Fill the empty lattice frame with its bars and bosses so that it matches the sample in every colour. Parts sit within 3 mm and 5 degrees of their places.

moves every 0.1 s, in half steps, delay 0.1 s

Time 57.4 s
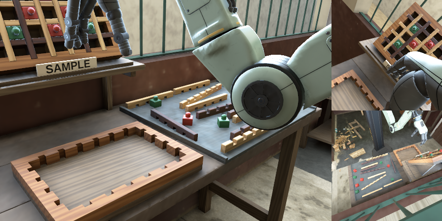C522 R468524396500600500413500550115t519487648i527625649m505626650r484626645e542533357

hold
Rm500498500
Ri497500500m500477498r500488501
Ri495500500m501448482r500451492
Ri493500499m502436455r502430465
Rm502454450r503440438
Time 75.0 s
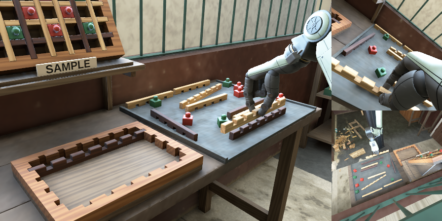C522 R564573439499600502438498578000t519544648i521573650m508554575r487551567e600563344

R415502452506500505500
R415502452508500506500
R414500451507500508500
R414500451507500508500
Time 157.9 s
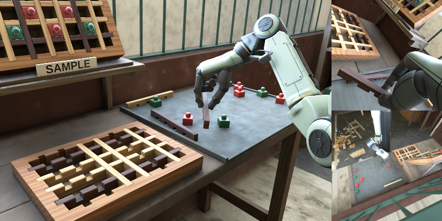C522 R529574448486599502401486509001t520542648i522571650m508554578r486551569e589566379

R425500430498464509500
R425500432498462509500
R425502432498462509500
R425502432496464509500
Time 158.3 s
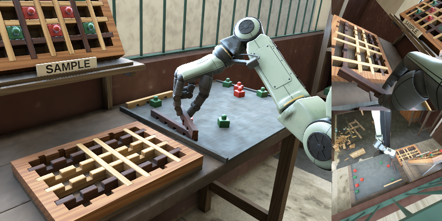C522 R512574433481598497404481481001t520542648i522571650m508554578r486551569e587566379

R425500430496464509500
R425500430496464509500
R425502432496464509500
R426506436496464507500
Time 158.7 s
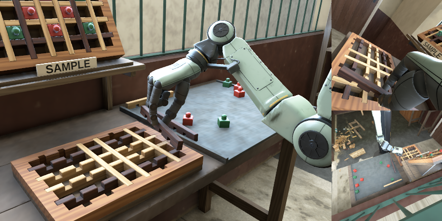C522 R495575417478597490414475456001t520542648i522571650m508554578r486551569e581565382

R431510439496468507500
R447518454496476507500
R467522469497484505500
R484514485499492502500
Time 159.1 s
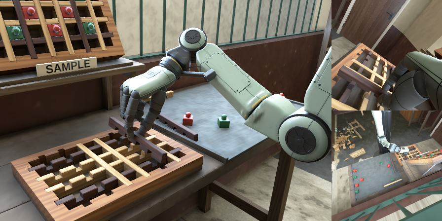C522 R484578407477596483424472441001t520542648i522571650m508554578r486551569e575564384

hold
R500500500
hold
hold
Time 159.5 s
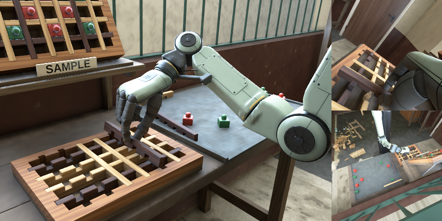C522 R483579406477596483425471440001t520542648i522571650m508554578r486551569e575563384

hold
R506510509491500506500
R512518514486498512500
R512514507490498509500
R510506498
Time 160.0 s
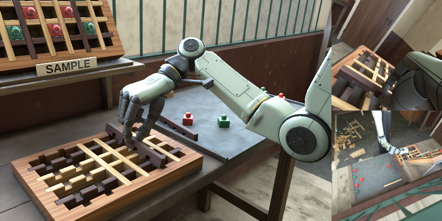C522 R484581408472593476427463442001t520542648i522571650m508554578r486551569e577564384

R506506499498500499500
R502508501499500494500
R499506502509500485500
R495504497521500476500
